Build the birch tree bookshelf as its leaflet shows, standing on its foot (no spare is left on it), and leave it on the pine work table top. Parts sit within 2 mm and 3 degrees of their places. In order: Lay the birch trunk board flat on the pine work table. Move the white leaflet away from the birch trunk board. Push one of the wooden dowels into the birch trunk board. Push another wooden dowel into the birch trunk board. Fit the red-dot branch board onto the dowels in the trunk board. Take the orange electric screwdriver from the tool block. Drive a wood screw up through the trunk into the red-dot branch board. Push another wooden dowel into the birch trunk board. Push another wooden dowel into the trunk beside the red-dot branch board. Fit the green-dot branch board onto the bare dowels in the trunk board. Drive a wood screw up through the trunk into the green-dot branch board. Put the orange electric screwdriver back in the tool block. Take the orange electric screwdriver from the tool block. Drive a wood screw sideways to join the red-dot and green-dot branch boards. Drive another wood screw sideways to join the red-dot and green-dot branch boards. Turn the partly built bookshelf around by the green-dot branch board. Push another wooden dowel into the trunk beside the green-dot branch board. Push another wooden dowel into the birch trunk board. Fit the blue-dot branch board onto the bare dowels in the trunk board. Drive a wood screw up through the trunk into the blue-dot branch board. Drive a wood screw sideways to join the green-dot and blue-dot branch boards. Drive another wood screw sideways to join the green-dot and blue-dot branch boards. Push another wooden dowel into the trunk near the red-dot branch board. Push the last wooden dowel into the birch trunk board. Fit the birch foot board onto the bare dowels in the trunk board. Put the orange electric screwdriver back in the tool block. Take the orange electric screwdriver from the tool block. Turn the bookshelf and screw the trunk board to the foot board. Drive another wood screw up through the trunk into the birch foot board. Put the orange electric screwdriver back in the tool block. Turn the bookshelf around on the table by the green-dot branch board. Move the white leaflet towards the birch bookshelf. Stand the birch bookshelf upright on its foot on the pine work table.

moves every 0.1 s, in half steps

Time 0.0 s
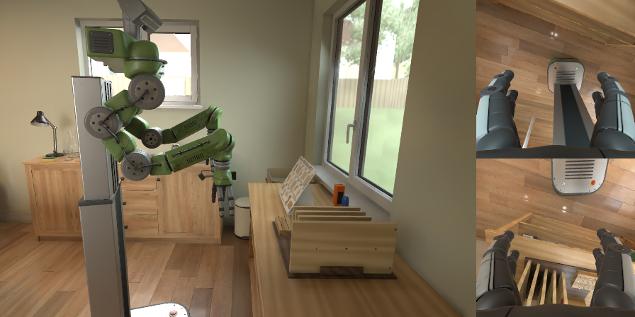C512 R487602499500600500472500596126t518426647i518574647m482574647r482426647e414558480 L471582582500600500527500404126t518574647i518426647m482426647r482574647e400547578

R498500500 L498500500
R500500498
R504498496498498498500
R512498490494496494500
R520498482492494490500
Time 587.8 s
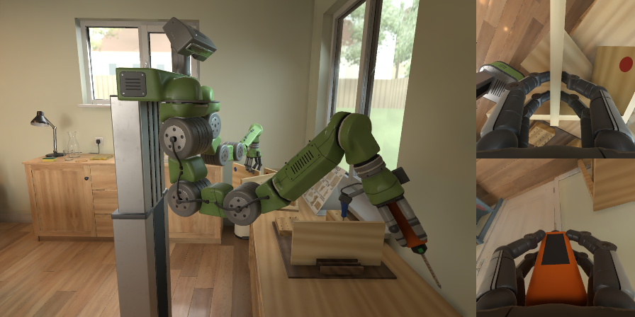C512 R592571385552583481534500594030t519478645i518524645m482526646r482475646e506569420 L526610666497600504583500556008t519511645i518488646m482488646r482511645e494566596

L500506494
L500508496
L500508496
L498506496
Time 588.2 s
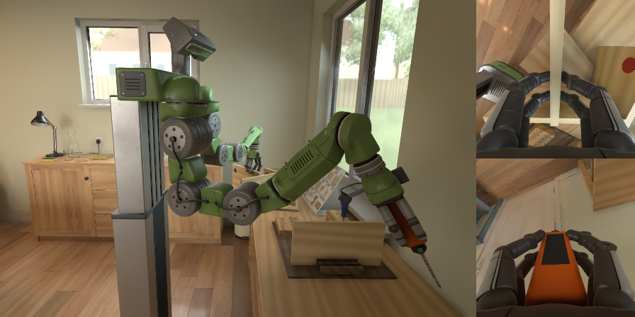C512 R592571385552583481534500594030t519478645i518524645m482526646r482475646e506569420 L526612666497600504583500557008t519511645i518488646m482488646r482511645e494567596

L498510494
L498512494
L498514496
L500516496
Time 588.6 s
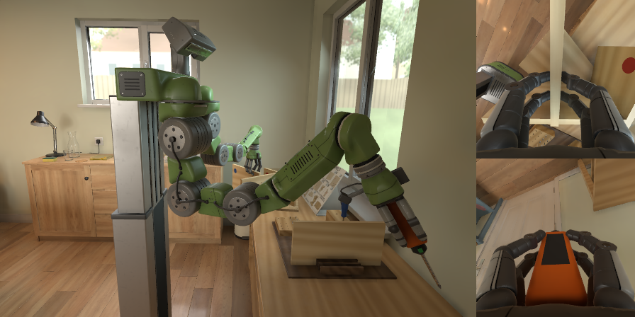C512 R592571385552583481534500594030t519478645i518524645m482526646r482475646e506569420 L526612666498600504582500557008t519511645i518488646m482488646r482511645e494568596

hold
hold
L498518494
L498522494
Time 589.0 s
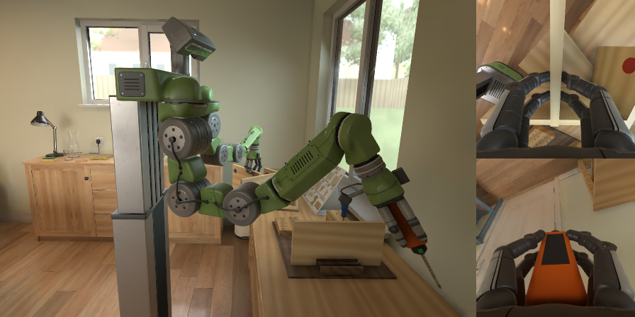C512 R592571384552583481534500594030t519478645i518524645m482526646r482475646e506569420 L526613666498600505582499557008t519511645i518488646m482488646r482511645e494568596

L498526496
L498530496
L498536496
L496540496
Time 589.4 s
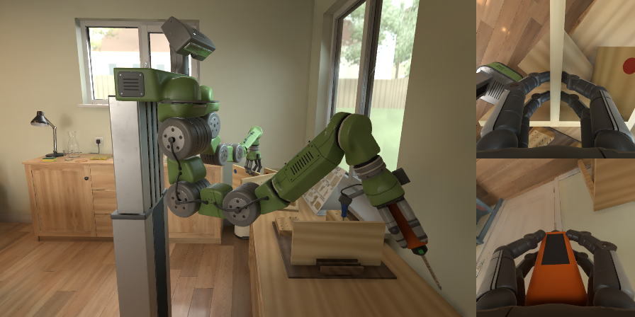C512 R592571384552583481534500594030t519478645i518524645m482526646r482475646e506569420 L526613666498600505582499557008t519511645i518488646m482488645r482511645e494568596

L496544498
L496548498
L496552498
L496556498
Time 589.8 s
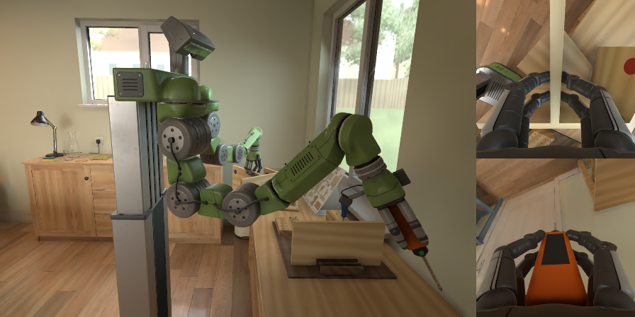C512 R592571383552583481534500594030t519478645i518524645m482526646r482475646e506569420 L526614666498600506583498556008t519511645i518488646m482488645r482511645e494569596

L496558498
L496560498
L496560498
L496562498
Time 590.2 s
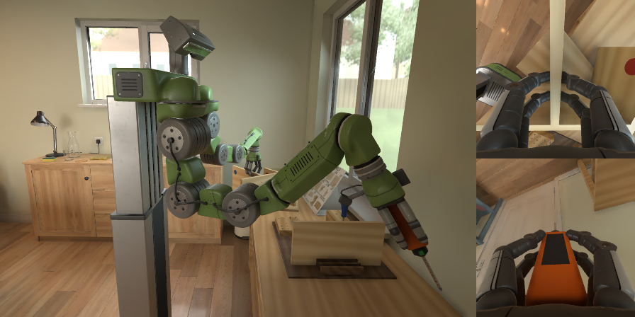C512 R591571383552583481534500594030t519478645i518524645m482526646r482475646e506569420 L526615666498600506583498556008t519511645i518488645m482488645r482511644e494569596

L494564500
L490568504
hold
hold
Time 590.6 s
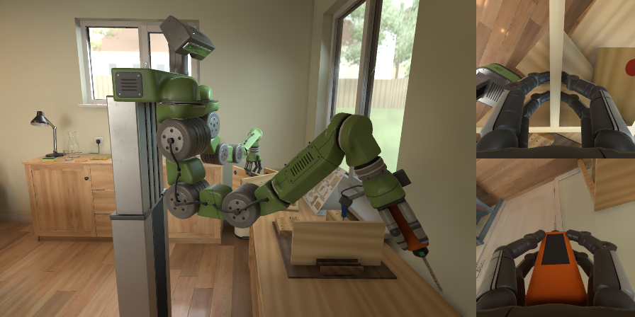C512 R591571383552583482534499594030t519478645i518524645m482526646r482475646e506569420 L526616666498600507583498556008t519511645i518487645m482488645r482511644e494570597

L498564494
L502564488
L502564488
L498564490
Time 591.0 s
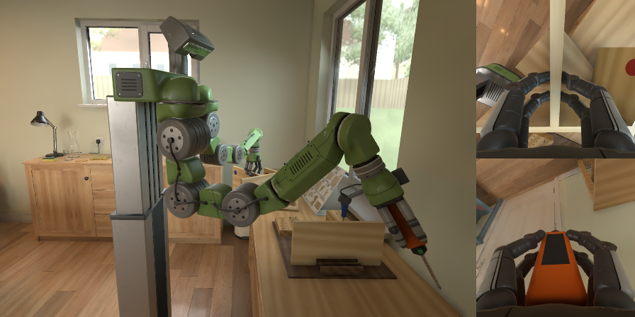C512 R591571384552583481534500594030t519478645i518524645m482526646r482475646e506569421 L526616666498600507582498557008t519511645i518487645m482487645r482511644e494570596

L494564498
L488564504
L488564504
hold
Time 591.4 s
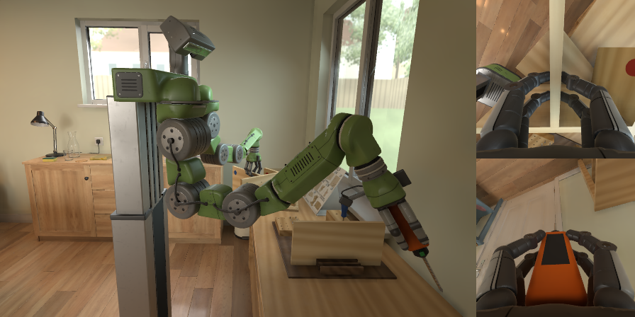C512 R592571383552583482534499594030t519478645i518524645m482526646r482475646e506569420 L526616666498600507583498556008t519511645i518487645m482487645r482511644e494570597

L496562494
L502562488
L502562488
hold
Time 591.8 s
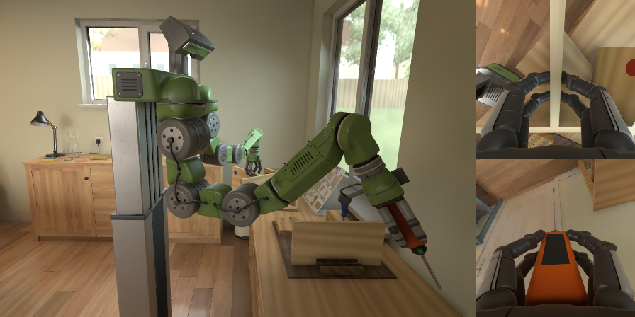C512 R591571384552583481534500594030t519478645i518524645m482526646r482475646e506568421 L526616666498600507582498557008t519511645i518487645m482487645r482511644e494570596

L496562494
L494562498
hold
hold
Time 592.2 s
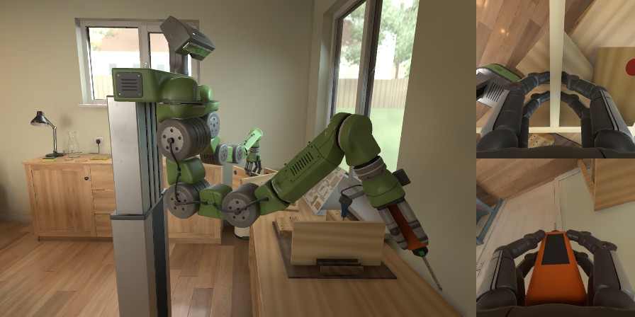C512 R591571383552583481534500594030t519478645i518524645m482526646r482475646e506569420 L526616666498600507583498556008t519511645i518487645m482487645r482511644e494570596

hold
L496556496
L496548496
L496538498498500502500
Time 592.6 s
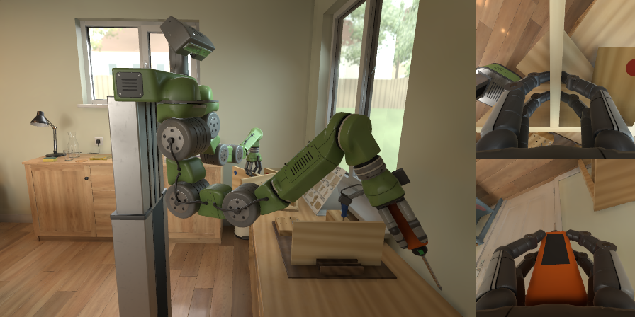C512 R592571384552583481534500594030t519478645i518524645m482526646r482475646e506569420 L526616666498600506583498556008t519511645i518487645m482487645r482511644e494570596

L496528498
L496516498500500502500
L496506500
L494500500502500500500
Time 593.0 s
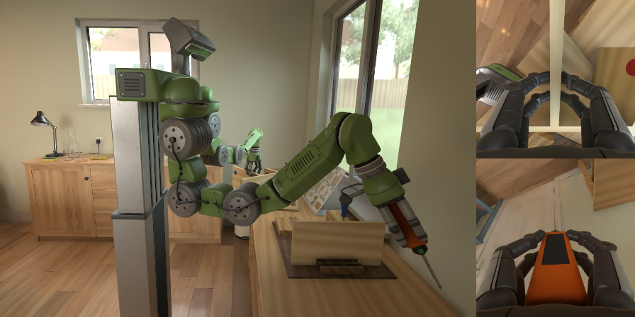C512 R592571384552583481534500594030t519478645i518524645m482526646r482475646e506569420 L526616666497600506583499556008t519511645i518487645m482487645r482511644e493570595

L492494500
L486492500
L480490500502498500500
L474490498
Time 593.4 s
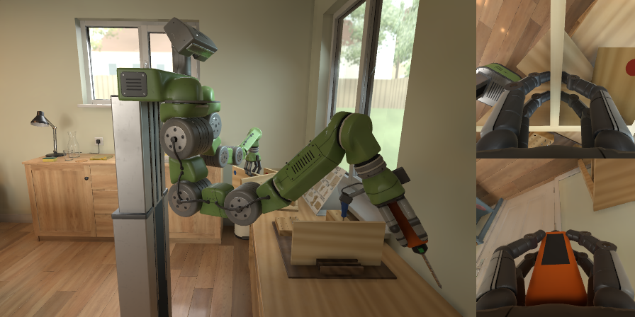C512 R592571385552583481534500594030t519478645i518524645m482526646r482475646e506568420 L525615666498600507582498557008t519511645i518488645m482488645r482511645e492571595

L468490498502498502500
L466490496
L466490496504496502500
L468490496
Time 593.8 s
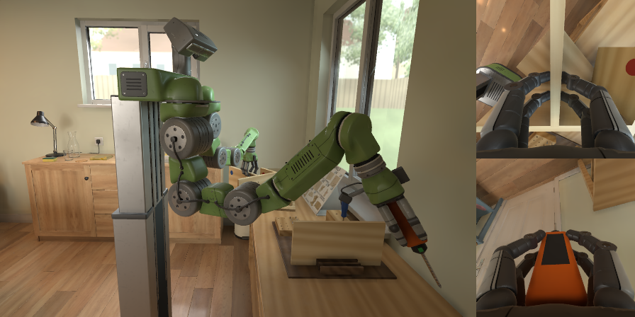C512 R592570385552583481534500594030t519478645i518524645m482526646r482475646e506568420 L520615666498600507581498558008t519511645i518488645m482488645r482511645e490572593

L470492498502498502500
L476492498
L480494498
L486496498
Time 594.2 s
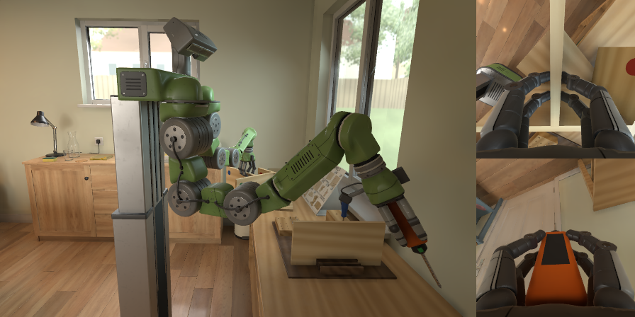C512 R592571385552583481534500594030t519478645i518524645m482526646r482475646e506568420 L516615665498600507581498559008t519511645i518488645m482488645r482511645e488573593

L488500498500498500500t500473484i500539474m500539474r500461474
Lt500490496i500515494m500515494r500485494
Lt500501500i500500501m500500501r500500501
L492502500t500501500i500499500m500499500r500501500
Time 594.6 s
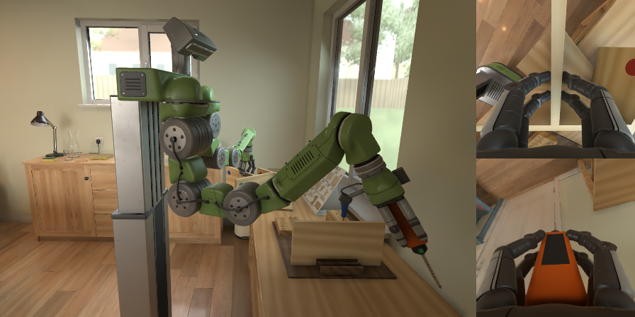C512 R592571385552583481534500594030t519478645i518524645m482526646r482475646e506568420 L516615665498600506580497560012t519514646i518487646m482487646r482514646e488573593

Lt500501499i500498499m500498499
Lt500501499i500498499m500498499r500500499
Lt500504499i500494500m500494500r500504499
Lt500508500i500492501m500492501r500508500
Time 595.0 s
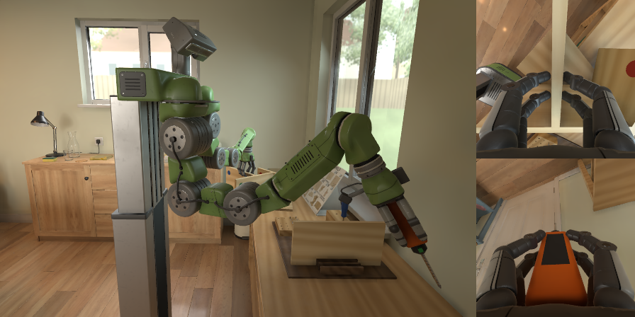C512 R592571385552583481534500594030t519478645i518524645m482526646r482475646e506568420 L515616666498600507580498560019t519517645i518483646m482483646r482517646e487573593

Lt500508501r500509500
Lt500504501r500506501
L498496496r500502501
L498490496i500499500m500499500
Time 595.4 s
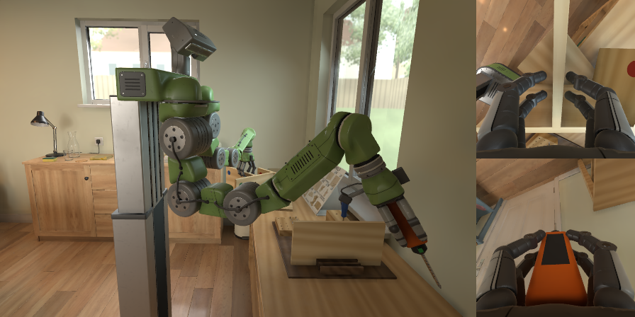C512 R592571385552583481534500594030t519478645i518524645m482526646r482475646e506568420 L515616665498600507580498560029t519523646i518478646m482478646r482524647e487573593

L498480498
L500470498i500499500
L500466496
L498468496
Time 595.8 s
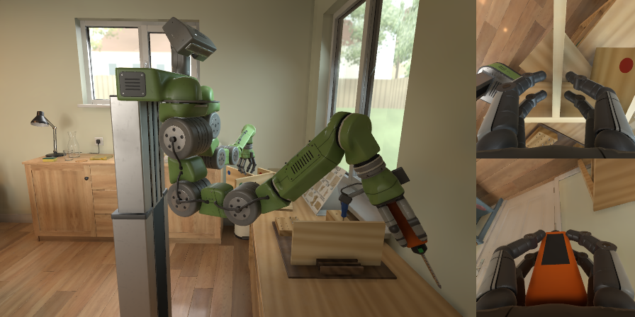C512 R592571385552583481534500594030t519478645i518524645m482526646r482475646e506568420 L516611665498600507580498560030t519523646i518477646m482477646r482523647e488570593

L498472496
L498478498
L498486498
L498492498
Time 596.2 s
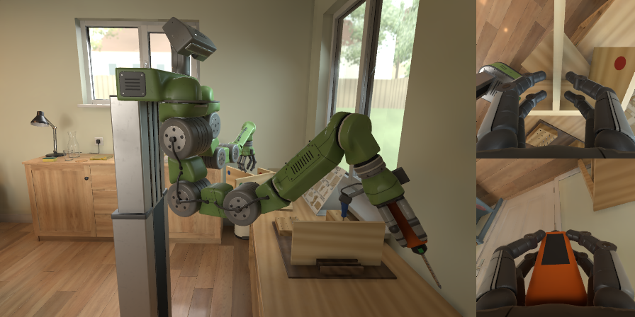C512 R592571385552583481534500594030t519478645i518524645m482526646r482475646e506569420 L516606665498600507580498560030t519523646i518477647m482477646r482523647e488568593

hold
hold
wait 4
R492494498500500498500 L516492484502496496500
R488492496500500496500 L538482466502488490500
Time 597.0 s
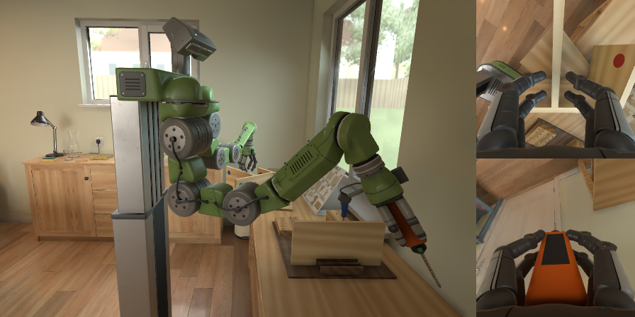C512 R591570385553583481534500594030t519478645i518524645m482526646r482475646e505569420 L518605663499600507579496561030t519523646i518477647m482477646r482523647e488568593

R488492494 L558474450502482484500
R490496494500500498500 L568470442500480480500
L574468438500478480500
R496498498 L574468436498476480500
